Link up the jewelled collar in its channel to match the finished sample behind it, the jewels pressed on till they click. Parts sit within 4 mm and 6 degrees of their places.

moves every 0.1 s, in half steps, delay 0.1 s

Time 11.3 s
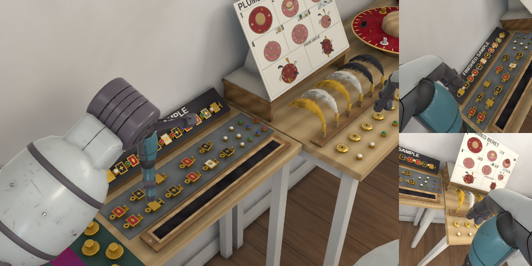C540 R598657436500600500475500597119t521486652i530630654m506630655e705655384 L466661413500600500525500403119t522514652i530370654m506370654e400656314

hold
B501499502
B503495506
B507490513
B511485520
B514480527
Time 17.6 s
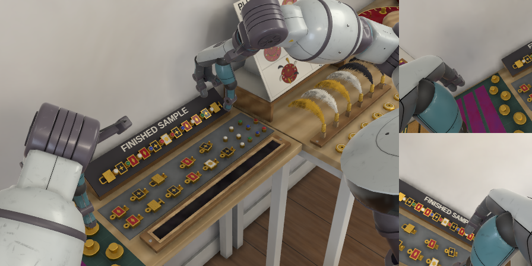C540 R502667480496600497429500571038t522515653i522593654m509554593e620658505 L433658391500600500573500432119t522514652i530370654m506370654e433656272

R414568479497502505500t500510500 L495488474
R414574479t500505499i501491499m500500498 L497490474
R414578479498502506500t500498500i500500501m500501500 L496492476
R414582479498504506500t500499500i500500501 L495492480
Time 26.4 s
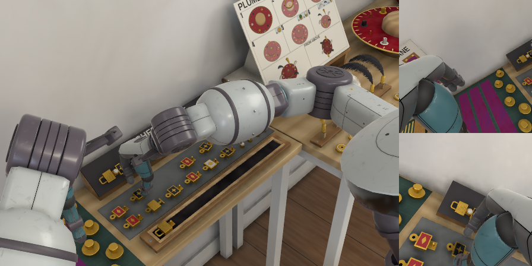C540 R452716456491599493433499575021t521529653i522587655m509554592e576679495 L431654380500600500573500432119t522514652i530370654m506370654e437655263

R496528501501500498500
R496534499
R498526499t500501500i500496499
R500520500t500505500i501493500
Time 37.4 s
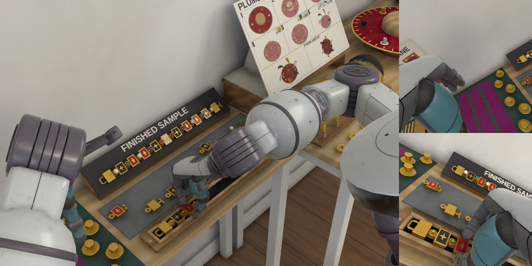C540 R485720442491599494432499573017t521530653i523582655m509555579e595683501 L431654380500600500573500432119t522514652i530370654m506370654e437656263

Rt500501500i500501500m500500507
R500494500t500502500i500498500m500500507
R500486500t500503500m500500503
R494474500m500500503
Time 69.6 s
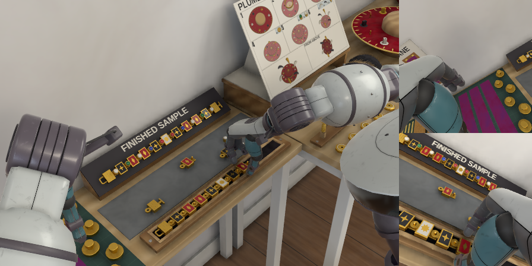C540 R520720475493600494433500575021t521529653i522588655m509554589e649676501 L431654380500600500573500432119t522514652i530370654m506370654e437656263

R494474500m499500503
R482464504500498500500
R460464512m500501502e460486512
R430474521500496500500m500501501e436492516
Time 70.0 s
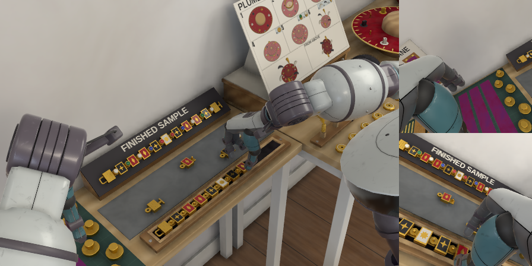C540 R518715476493600494433500574021t521529653i522588655m508554592e648675501 L431654380500600500573500432119t522514652i530370654m506370654e437656263

R406488525499494502500e417502515
R393498527499494502500e407508515
R393504529499496502500
R399510529499496502500
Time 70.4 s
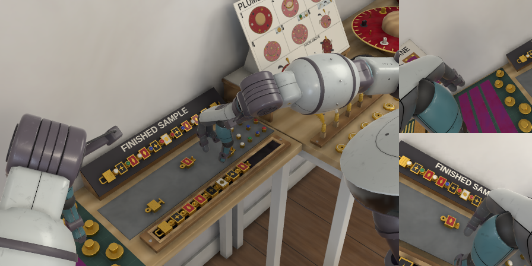C540 R499712481493600493430500572022t521529653i522588655m508554593e632674504 L431654380500600500573500432119t522514652i530370654m506370654e437655263

R417516523499496504500
R444522516
R469518508501498502500
R488510505
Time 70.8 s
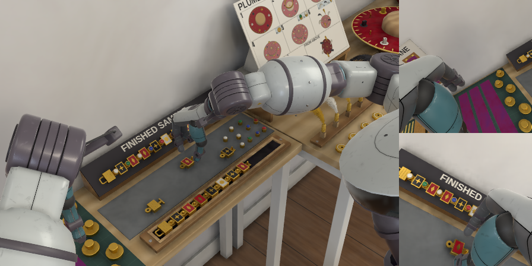C540 R484715484493599492429500570022t521529653i522588655m508554593e617677504 L431654380500600500573500432119t522514652i530370654m506370654e436656263

hold
hold
hold
R498514499
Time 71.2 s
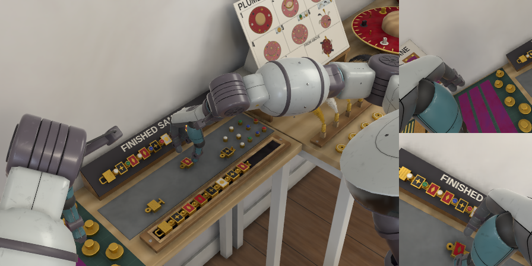C540 R483716485492599493428500570022t521529653i522588655m508554593e616678504 L431654380500600500573500432119t522514652i530370654m506370654e436656263

R494526498
R496532499
R498526499t500503500i500496500
R500520500t500506500i501493500
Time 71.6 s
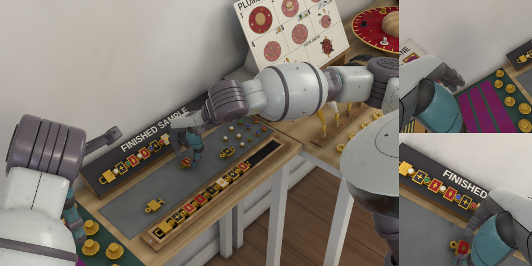C540 R482721485492599493428500570022t521529653i522588655m508554593e616680504 L431654380500600500573500432119t522514652i530370654m506370654e436656263

R500514500
R500508500t500505500i501493500
Rt501505500i501493500
Rt500502499i500497499
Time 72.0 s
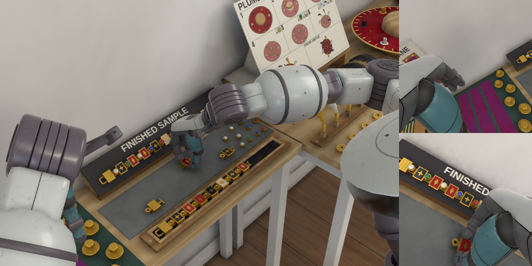C540 R482722485492599493428499570014t521533654i523582655m508554593e616681504 L431654380500600500573500432119t522514652i530370654m506370654e436656263

Rt501505498i501494498m500500498
Rt501509497i501491497m500499496
Rt501511498
Ri501491498m500500496
Rt501510498m500500496
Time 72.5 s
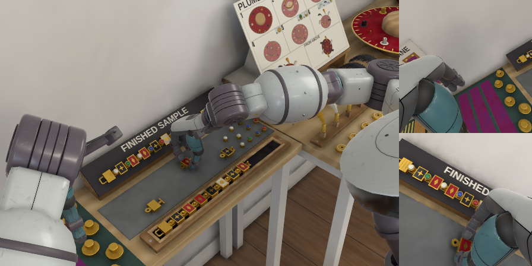C540 R482723485492599493428499570012t521534653i523579655m508554590e616681504 L431654380500600500573500432119t522514652i530370654m506370654e436656263

Rt501509498m500500496
R500500500
R502490501m500500496
R502476501
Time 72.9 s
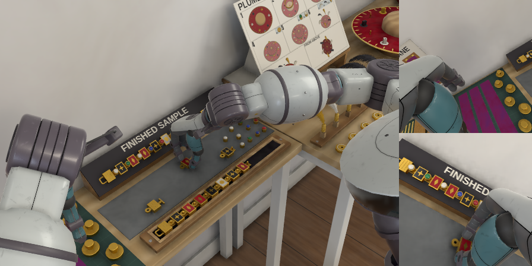C540 R482723485492599493428499570012t521534653i523580655m509554585e616681504 L431654380500600500573500432119t522514652i530370654m506370654e436656263

R500462500m500500496
R509456498
R521454497m500501497
R551464497500502500500
